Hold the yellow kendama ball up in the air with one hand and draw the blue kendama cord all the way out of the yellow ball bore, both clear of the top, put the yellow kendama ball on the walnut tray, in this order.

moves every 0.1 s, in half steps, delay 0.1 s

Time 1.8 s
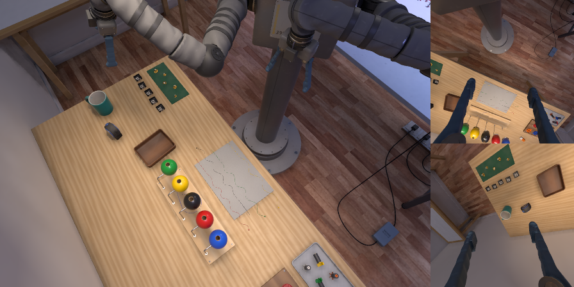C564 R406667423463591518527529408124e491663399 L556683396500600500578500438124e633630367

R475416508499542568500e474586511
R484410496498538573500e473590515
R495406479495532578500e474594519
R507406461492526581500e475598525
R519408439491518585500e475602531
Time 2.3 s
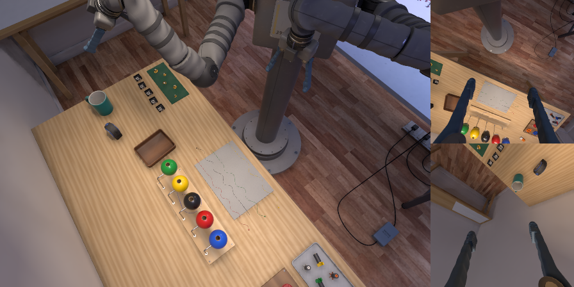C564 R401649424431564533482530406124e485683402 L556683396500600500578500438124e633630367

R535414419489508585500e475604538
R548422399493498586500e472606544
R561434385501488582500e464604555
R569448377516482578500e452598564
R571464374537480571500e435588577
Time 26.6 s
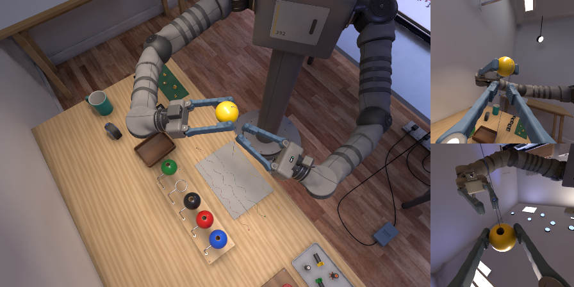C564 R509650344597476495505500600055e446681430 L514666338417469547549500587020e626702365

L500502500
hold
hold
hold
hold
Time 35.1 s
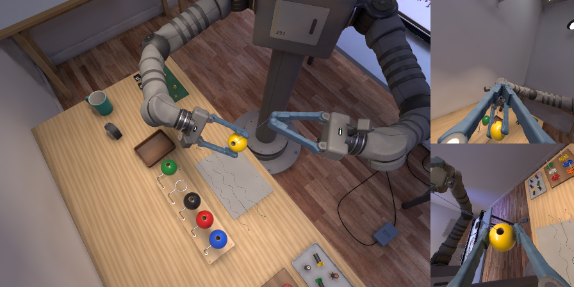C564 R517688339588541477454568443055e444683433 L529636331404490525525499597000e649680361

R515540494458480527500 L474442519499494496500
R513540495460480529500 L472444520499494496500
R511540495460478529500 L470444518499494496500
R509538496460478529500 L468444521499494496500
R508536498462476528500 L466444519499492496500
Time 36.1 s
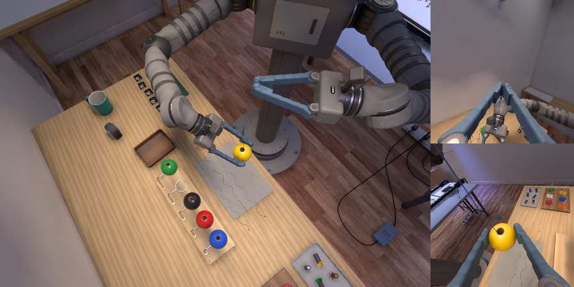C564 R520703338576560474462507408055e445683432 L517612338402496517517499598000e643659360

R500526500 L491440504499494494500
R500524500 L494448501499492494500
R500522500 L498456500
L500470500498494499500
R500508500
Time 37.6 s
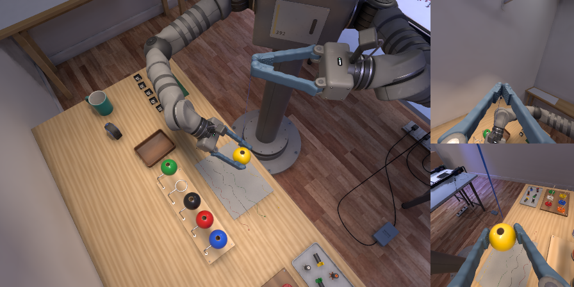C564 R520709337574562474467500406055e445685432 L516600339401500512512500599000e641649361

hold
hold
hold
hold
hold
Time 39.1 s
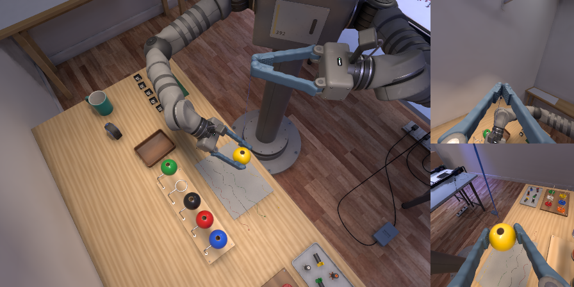C564 R520709337574562474467500406055e445685432 L516600339401500512512500599000e641649361

hold
hold
hold
hold
hold
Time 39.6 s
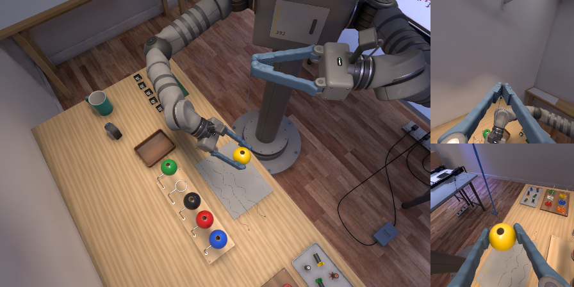C564 R520709337574562474467500406055e445685432 L516600339401500512512500599000e641649361

hold
hold
hold
hold
hold
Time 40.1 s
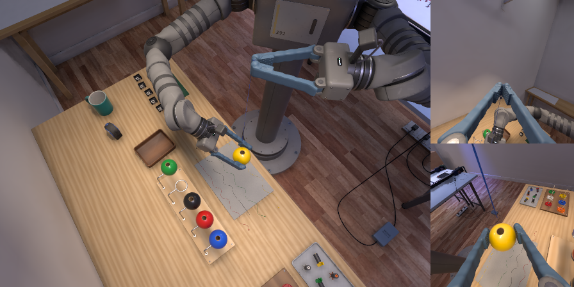C564 R520709337574562474467500406055e445685432 L516600339401500512512500599000e641649361

hold
hold
hold
hold
hold
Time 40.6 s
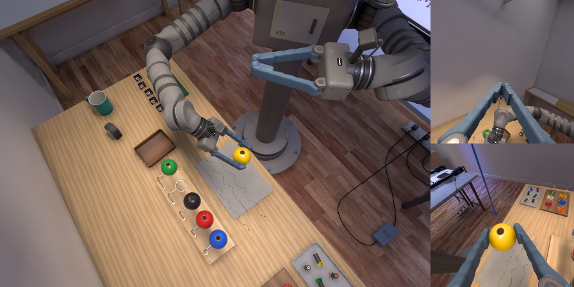C564 R520709337574562474467500406055e445685432 L516600339401500512512500599000e641649361

hold
hold
hold
hold
hold
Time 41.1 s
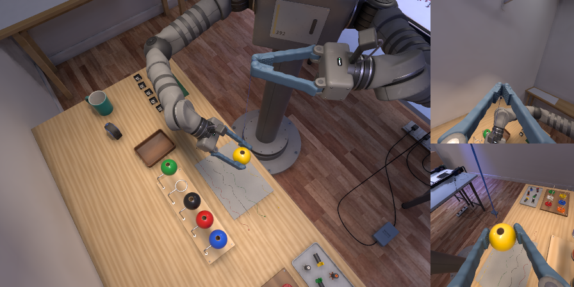C564 R520709337574562474467500406055e445685432 L516600339401500512512500599000e641649361

hold
hold
hold
hold
hold
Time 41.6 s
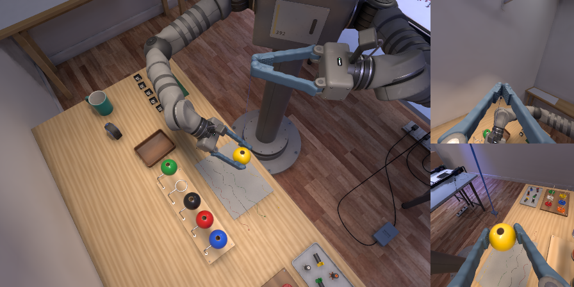C564 R520709337574562474467500406055e445685432 L516600339401500512512500599000e641649361

hold
hold
hold
hold
hold
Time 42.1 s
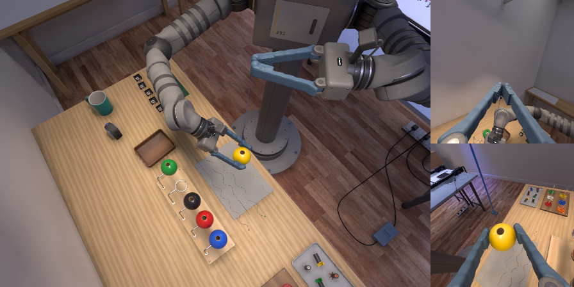C564 R520709337574562474467500406055e445685432 L516600339401500512512500599000e641649361

hold
hold
hold
hold
hold
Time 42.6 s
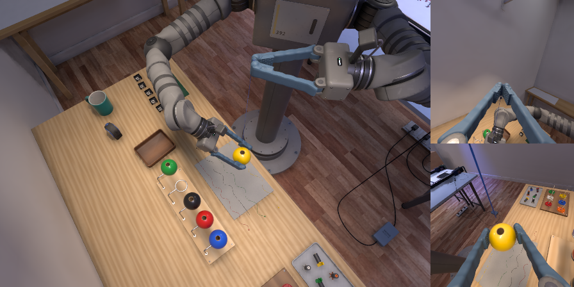C564 R520709337574562474467500406055e445685432 L516600339401500512512500599000e641649361

hold
hold
hold
hold
hold
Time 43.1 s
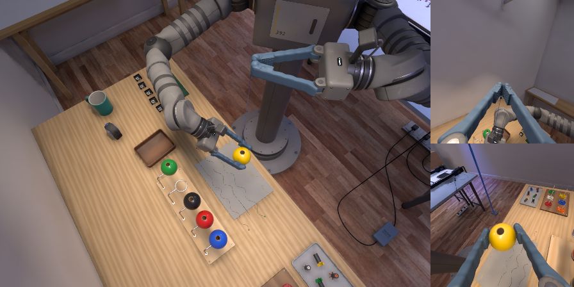C564 R520709337574562474467500406055e445685432 L516600339401500512512500599000e641649361

hold
hold
hold
hold
hold
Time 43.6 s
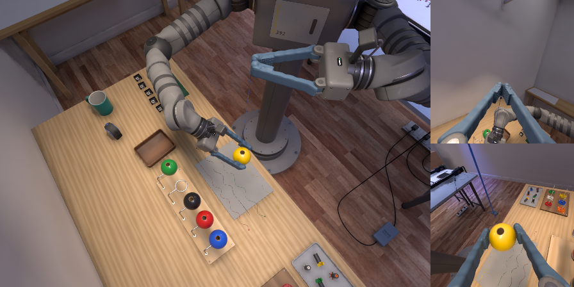C564 R520709337574562474467500406055e445685432 L516600339401500512512500599000e641649361

hold
hold
hold
hold
hold
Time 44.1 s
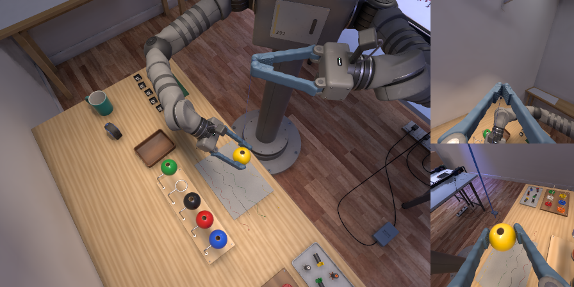C564 R520709337574562474467500406055e445685432 L516600339401500512512500599000e641649361

hold
hold
hold
hold
hold
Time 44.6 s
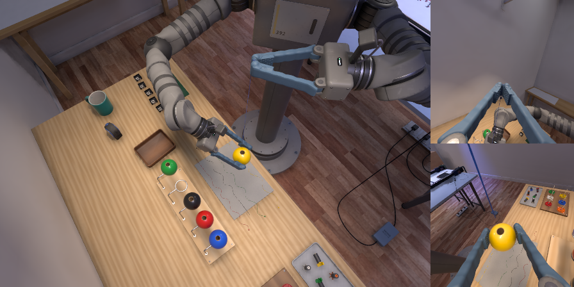C564 R520709337574562474467500406055e445685432 L516600339401500512512500599000e641649361

hold
hold
hold
hold
hold
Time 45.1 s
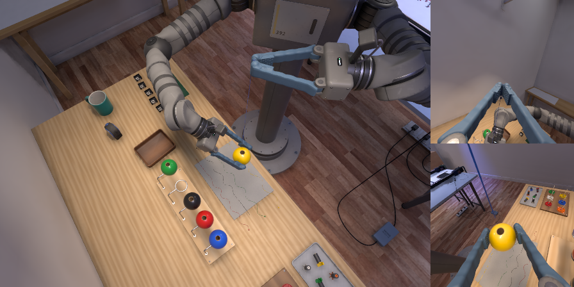C564 R520709337574562474467500406055e445685432 L516600339401500512512500599000e641649361

hold
hold
hold
hold
hold
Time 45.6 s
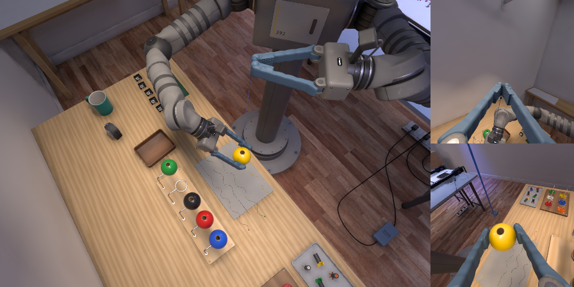C564 R520709337574562474467500406055e445685432 L516600339401500512512500599000e641649361

hold
hold
hold
hold
R479504507500502500500 L501500496502496493500
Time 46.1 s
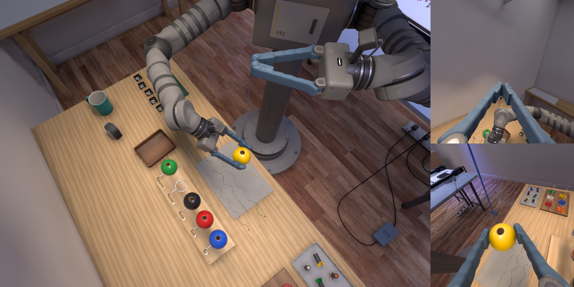C564 R520709337574562474467500406055e445685432 L516600339401500512512500599000e641649361

R457506517500506500500 L502500491505490488500
R427510529500510500500 L506500484508486483500
R406512537500512500500 L509502477508484482500
R395516541500514500500 L512502466507484480500
R389518543500514500500 L515502455509484479500
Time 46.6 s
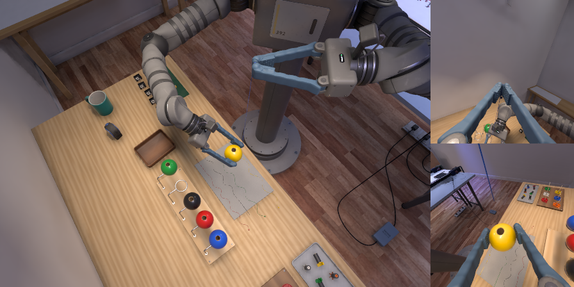C564 R512710341573562471463500407055e441685439 L517601337400506507507496600000e643644363

R387518543500514500500 L519500446509482479500
R387518543500514500500 L521502437509482479500
R387516543500514500500 L525516428507482480500
R386516546500516500500 L527534419507484480500
R388516545500516500500 L530560410507484480500
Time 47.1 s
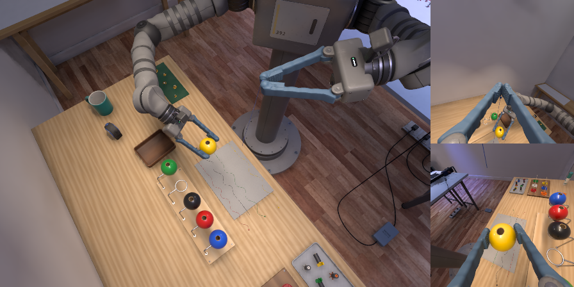C564 R488714350569562463453500412055e432685458 L520602325402521496494490599000e642635366

R388516545500516500500 L533580403507484480500
R387518543500514500500 L534594400509482479500
R387520543500514500500 L536602398510482481500
R389524543500514500500 L536604398509482479500
R395530541500516500500 L534604400507484480500
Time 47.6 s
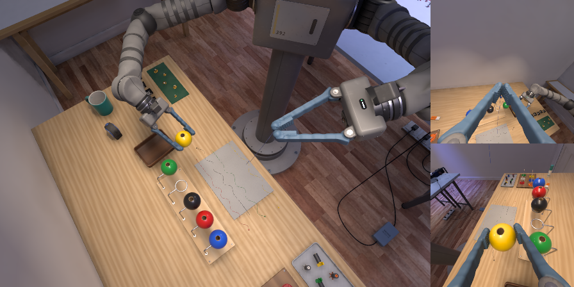C564 R468717358566561456445500417055e428684469 L526616308406533488483487598000e640636365

R400540538500516500500 L533608403507484480500
R408550536500514500500 L532612407507484480500
R414562535500514502500 L531618413507482480500
R421572531500514502500 L528624423507482480500
R427584529502514501500 L524630432507482480500
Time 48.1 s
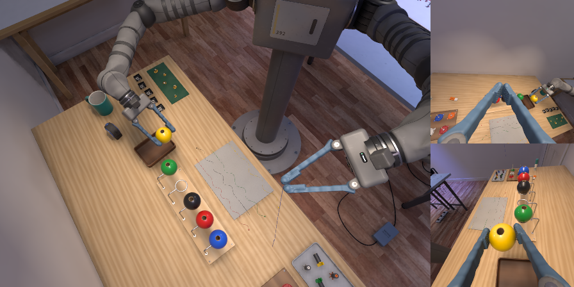C564 R447726366561561449436500423055e427684481 L533639288414547480469484594000e635642363

R432592526500514500500 L522634441507482480500
R438598524500514500500 L517640452509482479500
R440600524500514500500e503520512 L513638462509484479500
R448592522500512502500e503518505 L510632473509484479500
R457578517500510502500 L507614480508484482500
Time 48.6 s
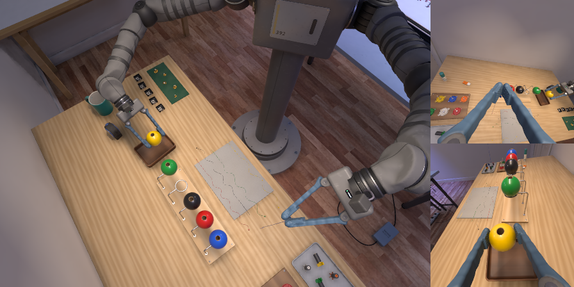C564 R436742370557561445430500428055e428688484 L537663278423558474458484589000e633648361

R472552511500508502500 L505580488505488486500
L504542493
L503518497
hold
hold
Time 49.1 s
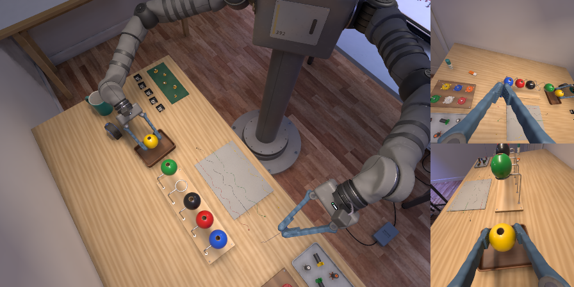C564 R430753373553562442427500432055e428690484 L538678275430565471450485585000e632651360

hold
R500500500
hold
hold
hold
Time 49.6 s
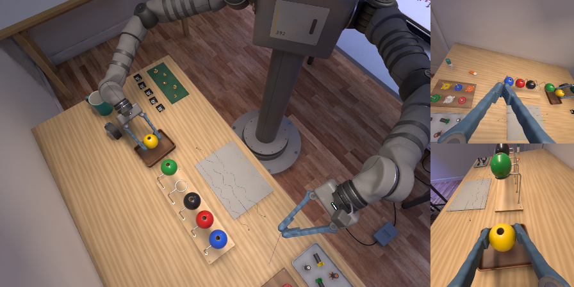C564 R430753373553562442427500432055e428690484 L538678275430565470450485585000e632651360

hold
hold
hold
hold
hold
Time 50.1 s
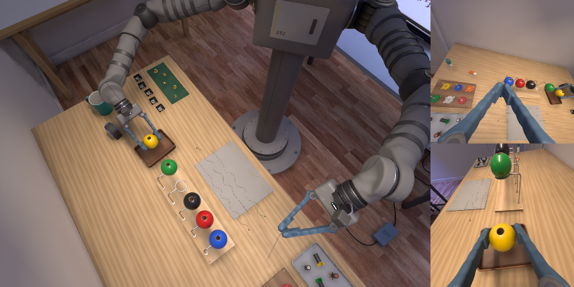C564 R430753373553562442427500432055e428690484 L538678275430565470450485585000e632651360

hold
hold
R500504500 L505522505502494493500e507492502
R500510500 L511548510505490488500e513492501
R500518500500500498500 L518580514508484482500e523500500
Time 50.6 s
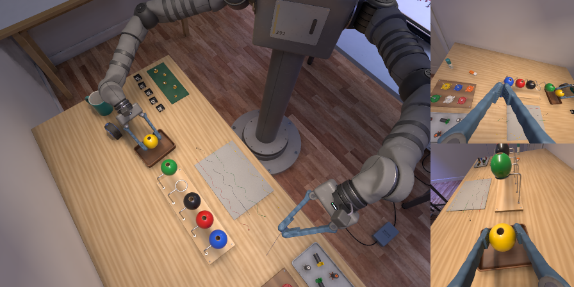C564 R430753373553562442427500432055e428690484 L538679276431566470449485585000e633651361

R500524500 L523604519510484481500e527510499
R500528502 L526618520509484479500
R500528502 L528624522510484481500
R500528502 L529626524507484480500
R500526500 L531626523507484480500
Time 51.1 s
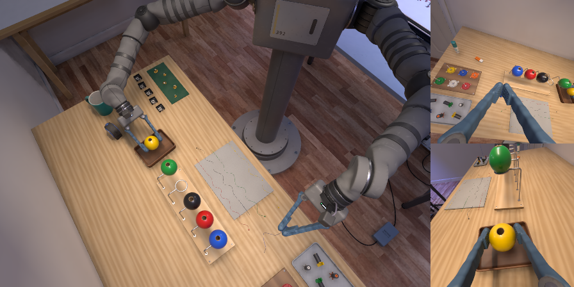C564 R430757373554561442427500432055e429692483 L542697279442575468440488579000e637653360

R500524500 L529626524507484480500
R498522500 L529626524510484481500
R500518500 L527626524510484481500
R500516500 L529626524509484479500
R500512500 L529626524507484480500
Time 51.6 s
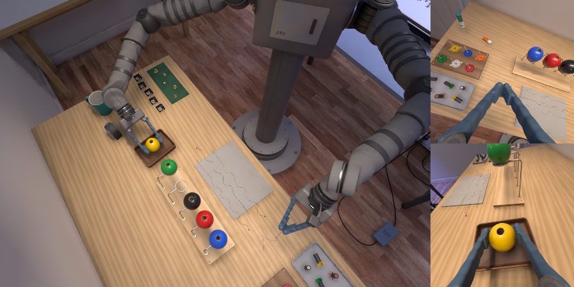C564 R430762373554561442427500432055e429694482 L548724284458584466429492570000e638659359

R500510500 L529624524507484480500
R500508500 L529626524509484479500
R500508500 L529624524508484482500
R500508500 L529626524507488486500
R500508500 L526622522
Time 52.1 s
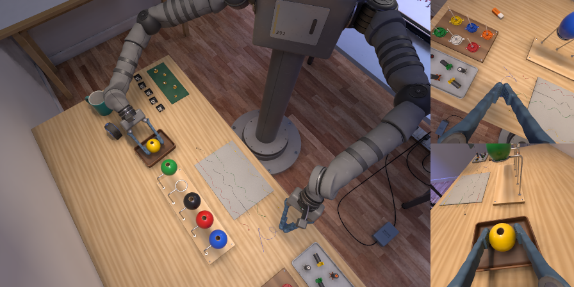C564 R430764373554561442427500432055e430695481 L553746287471590467422498563000e634664359

R500506500 L526610520
R500506500 L519590518
L513560511
L508534506
hold
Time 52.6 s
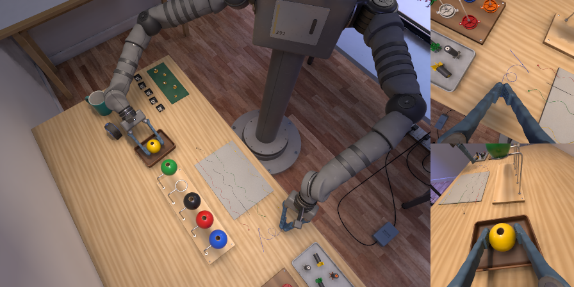C564 R430765373554561442427500432055e430696481 L557767291475592468420500560000e634675359

hold
hold
hold
R500502500500500500518 L500500500500500500539
hold
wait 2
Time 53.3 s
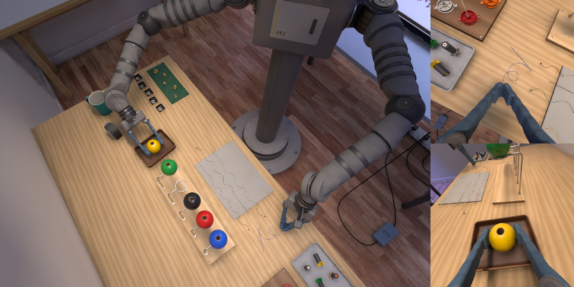C564 R430765373554561442427500432055e430696481 L558768291475591468420500560000e634675359

hold
R500500500
hold
hold
R498492500 L503488505
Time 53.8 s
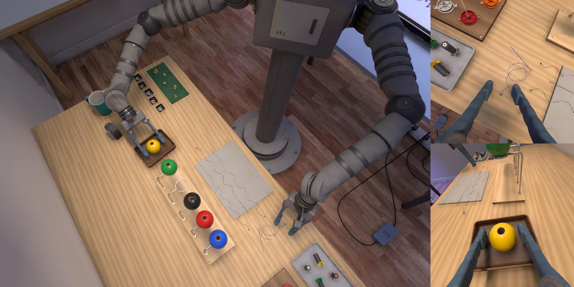C564 R430765373554561442427500432074e430696481 L558768291475591468420500560045e634675359

R497478503 L512470515
R493460506 L519442526500500500508
R492442510 L525416533
R489426513500500500505 L525394533500500500518e553418507
R482414519 L525382533
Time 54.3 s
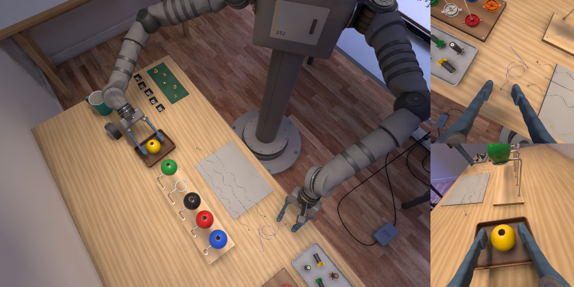C564 R429761374554561442426500432074e429693483 L560761294475591467420500560050e640669359

R476404527500498500512 L522386529502500500507
R469396533 L519398526
R470398535502498500505 L513424519
R473408532 L507454511
R479432524
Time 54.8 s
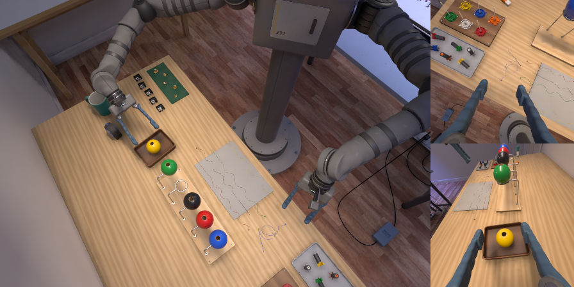C564 R424740379554561442427500432091e427683490 L564740300475591468420500560070e649654361

R487458514500500498500
hold
hold
hold
hold
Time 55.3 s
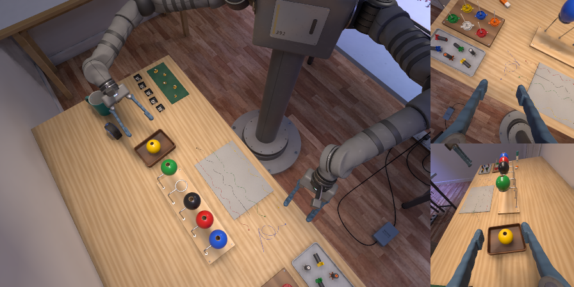C564 R422734382554561442427500432091e427681492 L564738300475592468420500560070e649654362

hold
hold
hold
hold
hold
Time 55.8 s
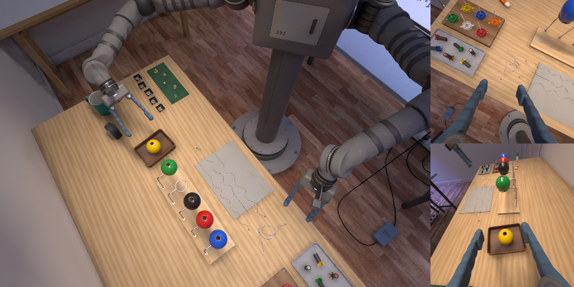C564 R422734382554561442427500432091e427681492 L564738300475592468420500560070e649654362

hold
hold
hold
hold
hold
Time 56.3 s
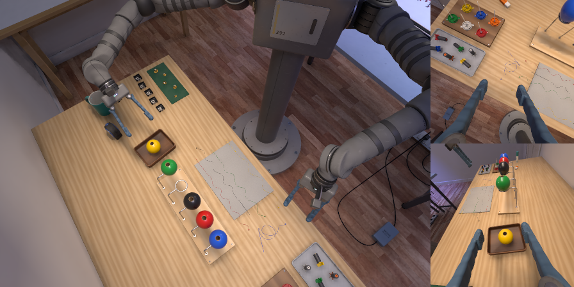C564 R422734382554561442427500432091e427681492 L564738300475592468420500560070e649654362

hold
hold
hold
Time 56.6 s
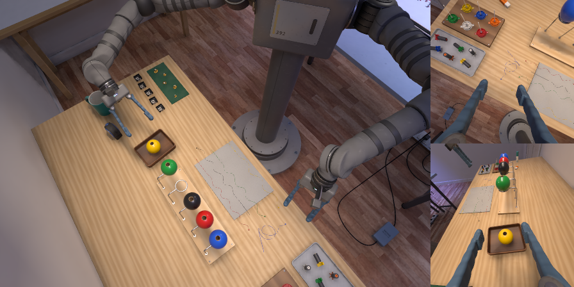C564 R422734382554561442427500432091e427681492 L564738300475592468420500560070e649654362

hold
hold
hold
hold
hold
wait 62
done
